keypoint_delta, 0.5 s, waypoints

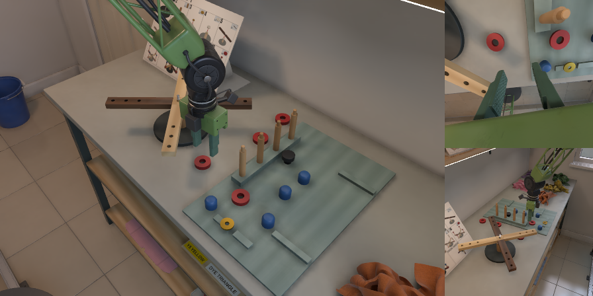R -56 647 677, -1 100 1, 76 1 -65, 46. Base. Camera 773, -1 69 72, 100 2 0

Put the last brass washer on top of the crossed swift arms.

R548553360518500513484499485 B500500500
